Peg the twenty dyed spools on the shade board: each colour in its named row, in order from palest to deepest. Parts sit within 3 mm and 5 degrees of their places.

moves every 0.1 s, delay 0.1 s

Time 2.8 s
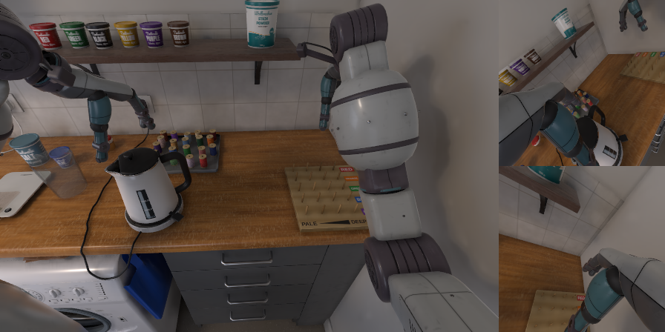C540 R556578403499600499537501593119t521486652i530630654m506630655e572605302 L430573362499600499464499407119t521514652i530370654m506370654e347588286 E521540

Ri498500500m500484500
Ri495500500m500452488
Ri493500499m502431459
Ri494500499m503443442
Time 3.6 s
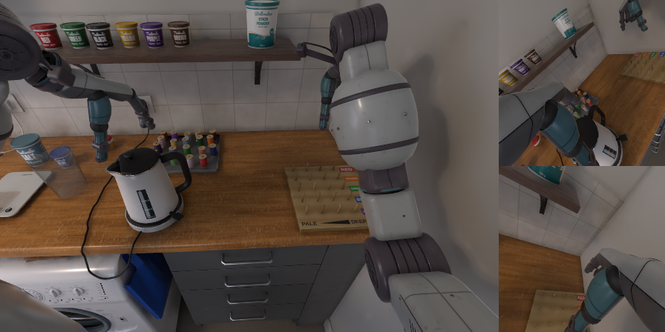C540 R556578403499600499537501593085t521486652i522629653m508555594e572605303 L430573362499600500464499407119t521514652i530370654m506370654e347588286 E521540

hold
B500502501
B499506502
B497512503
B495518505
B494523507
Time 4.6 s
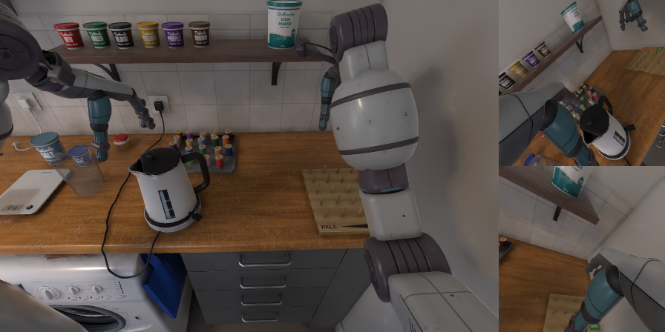C540 R556578403499600499536501593085t521486652i522629653m508555593e571605303 L430573362499600500464499407119t521514652i530370654m506370654e346588287 E521540

B490539512
B490539512
B490538512
B491536511
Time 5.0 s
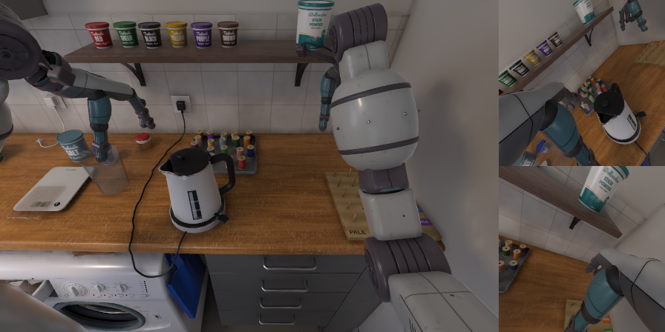C540 R556578403499600499536501593085t521486652i522629653m508555593e570605303 L430573362499600500464499407119t521514652i530370654m506370654e345588286 E521540

B492534511
B493531510
B493527508
B494522506
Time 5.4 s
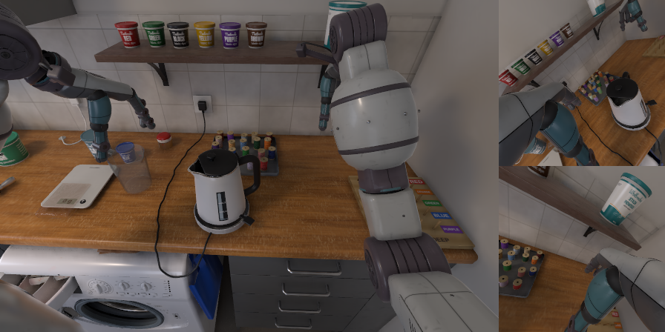C540 R556578403500600499536501593085t521486652i522629653m508555593e572605303 L430573362499600500464499407119t521514652i530370654m506370654e347588286 E521540

B496517505
B498511504
hold
hold
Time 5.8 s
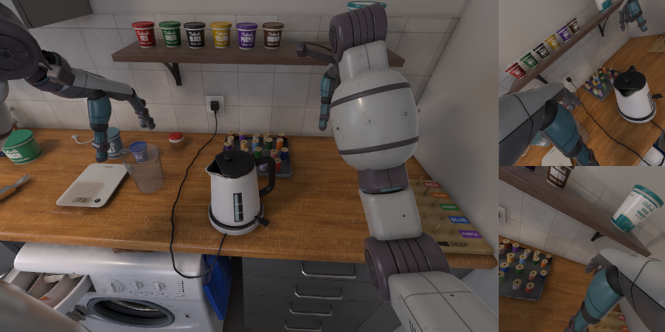C540 R556578403500600499536501593085t521486652i522629653m508555593e573605303 L430573362499600500464500407119t521514652i530370654m506370654e347588287 E521540

hold
hold
hold
hold
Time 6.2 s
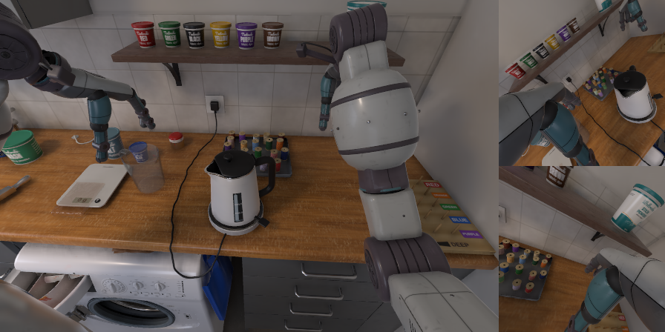C540 R556578403499600499537501593085t521486652i522629653m508555593e571605303 L430573362499600500464499407119t521514652i530370654m506370654e346588287 E521540

hold
hold
hold
hold
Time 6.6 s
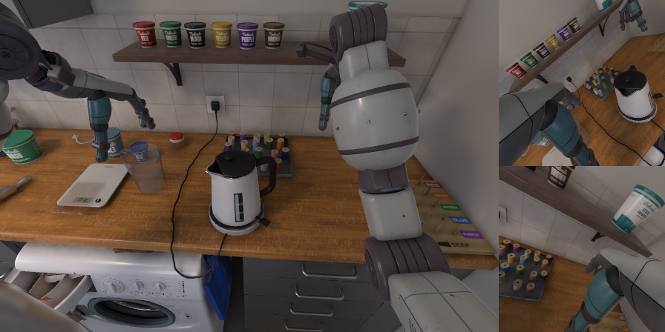C540 R556578403499600499536501593085t521486652i522629653m508555593e572605303 L430573362499600500464499407119t521514652i530370654m506370654e347588286 E521540

R501512503500499500500t500502501i499490502e514502495
R502526507500497500500t500506501i499487502e529504489
R505539510500496500500t500509501i500485501e541504484
R506542511501494500500t500511501i500488500e545501483
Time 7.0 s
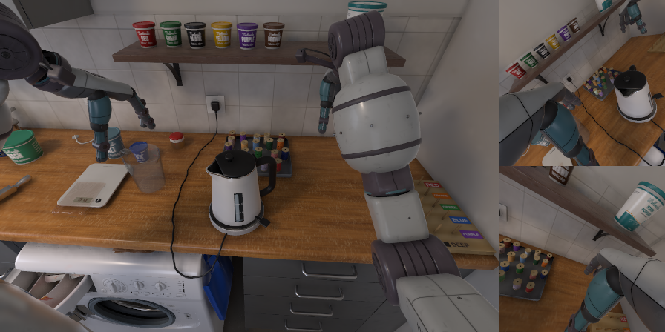C540 R557583404500600499535501594080t521488652i521621654m508555593e577605301 L430573362499600500464499407119t521514652i530370654m506370654e347588287 E521540

R506543511501494501500t500511501i500489500e543499483
R505540510501495501500i500490500e537498485
R503531508501496501500t500504498i500489500e529495489
R502522505t500506499i500489500e522494492
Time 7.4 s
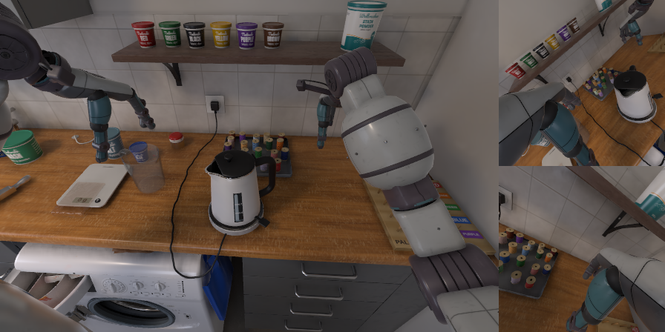C540 R559601408501600500528500596058t522501654i521605654m508555593e596604294 L430573362499600500464499407119t521514652i530370654m506370654e346588286 E521540

R501512503t500509499i500489500e513496495
Rt500510500i501489500
Rt500511500i501489500
Rt500511500i501496500
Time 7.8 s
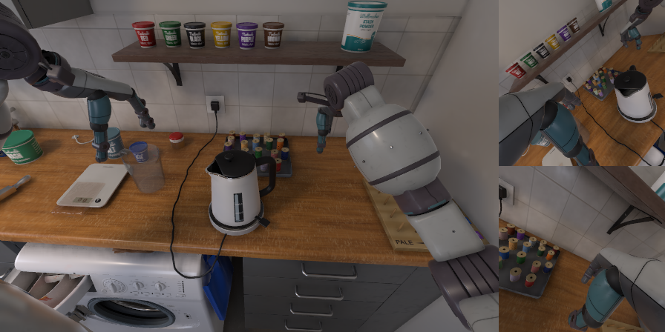C540 R559605410500600500526500596041t522511653i522591654m508555593e599603293 L430573362499600500464499407119t521514652i530370654m506370654e346588286 E521540

R500500500t500512500i500496500
Rt500511500
Rt500510500
Rt500501500i500497500m500500499e505495500
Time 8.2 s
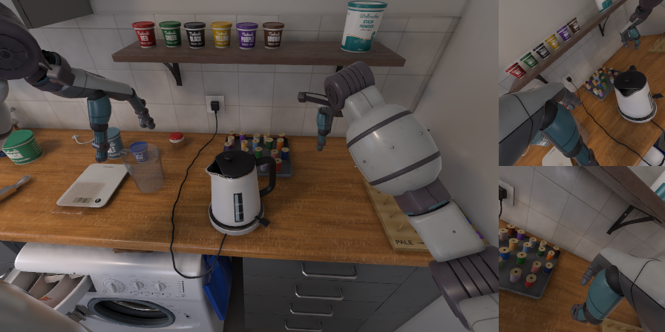C540 R560605410500600500526500596027t522523653i522587654m508555593e599603293 L430573362499600500464499407119t521514652i530370654m506370654e347588286 E521540

Rt501508499i502488498m500500497e513488500
R500499500t500501500i500499500m500500499e519481500
Rt499500500m500500501e516485499
Rt500506499i500498499m500500499
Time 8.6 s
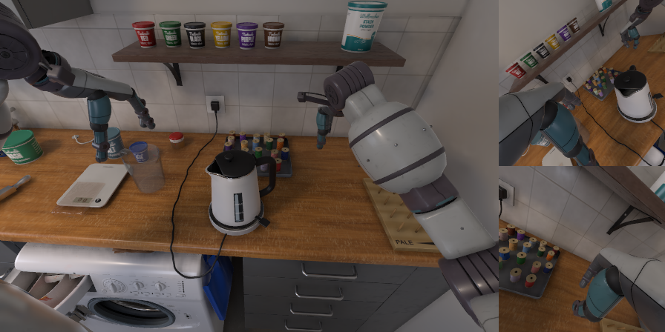C540 R560605410501600500527500596016t522530653i524579654m508555591e604599293 L430573362499600500464499407119t521514652i530370654m506370654e347588286 E521540

Rt499501500i499503500m500500501
R500501500
Rt500498501i499505501
hold
